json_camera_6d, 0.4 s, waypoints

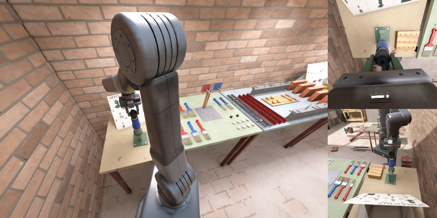R -188 26 673, 0 75 66, 95 -20 23, 45. Base. Camera 768, 0 -75 -66
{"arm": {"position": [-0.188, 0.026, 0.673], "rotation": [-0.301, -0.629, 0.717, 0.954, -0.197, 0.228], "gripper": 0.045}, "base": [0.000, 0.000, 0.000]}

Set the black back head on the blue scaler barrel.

{"arm": {"position": [-0.187, 0.028, 0.674], "rotation": [-0.301, -0.629, 0.717, 0.954, -0.197, 0.227], "gripper": 0.035}, "base": [0.000, 0.000, 0.000]}
